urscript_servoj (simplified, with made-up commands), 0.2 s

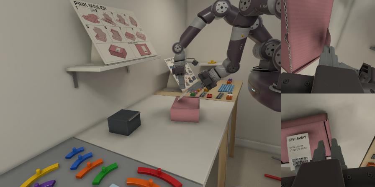R joints -10 36 9 92 0 48 6, 476 -114 933, -9 -1 -100, 6 -100 0, 16. L joints -55 9 55 99 71 -49 70, 416 -40 934, 83 6 -55, 55 3 83, 0. Torso joints 690. Base. Camera 300 878 1181, 40 -88 -27, -92 -39 -8
right: servoj([-0.1758, 0.6252, 0.1567, 1.6050, 0.0069, 0.8397, 0.1106])
right: rq_move(212)
left: servoj([-0.9611, 0.1631, 0.9648, 1.7196, 1.2376, -0.8629, 1.2274])
left: rq_move(254)
set_torso([0.690])
set_base([0.000, 0.000, 0.0000])

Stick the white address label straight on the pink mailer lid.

left: servoj([-0.9597, 0.1617, 0.9650, 1.7200, 1.2350, -0.8612, 1.2278])
left: rq_move(255)
set_base([0.000, 0.000, -0.0001])
